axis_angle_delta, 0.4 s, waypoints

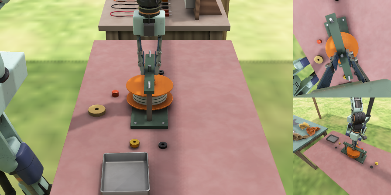R 468 252 140, 0 -1 -100, 100 6 0, 30. Base. Camera 570 -1074 805, -7 86 -50, 100 8 -1

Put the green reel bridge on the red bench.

position: 0.0 0.0 1.1; gripper: 0.0
base: 0.0 0.0 0.0
